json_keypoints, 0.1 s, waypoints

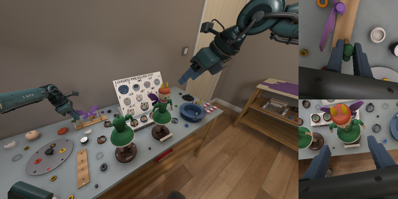R 495 -43 1152, 38 44 -81, 76 -65 0, 65. L 477 575 851, 20 -19 -96, -70 -71 -1, 17. Base. Camera 117 20 1287, 82 19 -54, 22 -97 0
{"right": {"points": [450.3, -95.8, 1250.0, 462.9, -15.3, 1152.2, 527.9, -70.2, 1152.4]}, "left": {"points": [452.9, 597.3, 966.0, 463.9, 561.6, 850.5, 490.2, 588.3, 850.8]}, "base": [0.0, 0.0, 0.000]}

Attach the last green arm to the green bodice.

{"right": {"points": [450.8, -95.7, 1249.5, 462.6, -15.0, 1151.8, 528.0, -69.4, 1151.7]}, "left": {"points": [447.1, 583.8, 999.7, 463.3, 555.1, 883.9, 477.8, 569.5, 884.1]}, "base": [-0.1, -0.3, 0.000]}
